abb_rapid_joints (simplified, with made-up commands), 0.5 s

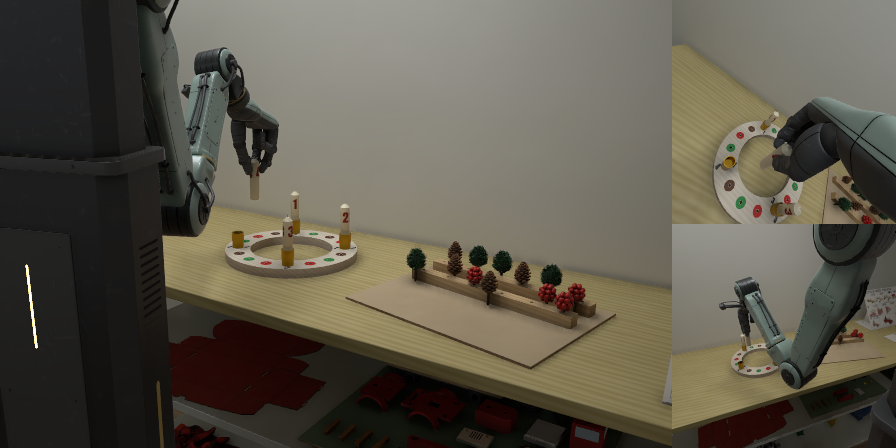R joints -8 15 125 -17 -103 17, 595 28 229, 3 -1 -100, 95 -32 4, 12, tips 20 40 148, 31 70 150, 8 72 150, -13 52 68. Torso joints 647. Base. Camera -813 -559 506, 93 26 -26, 27 -96 1
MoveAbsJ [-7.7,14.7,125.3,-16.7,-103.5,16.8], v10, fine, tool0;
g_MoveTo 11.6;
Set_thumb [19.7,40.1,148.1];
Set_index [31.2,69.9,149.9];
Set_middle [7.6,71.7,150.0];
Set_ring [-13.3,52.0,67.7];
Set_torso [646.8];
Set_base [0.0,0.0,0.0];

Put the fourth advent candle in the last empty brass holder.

MoveAbsJ [-12.8,11.8,116.4,-15.9,-92.0,20.4], v200, fine, tool0;
g_MoveTo 0.0;
Set_thumb [21.3,57.4,142.7];
Set_index [29.3,60.5,146.4];
Set_middle [7.6,61.7,145.0];
Set_ring [-13.3,51.4,67.6];
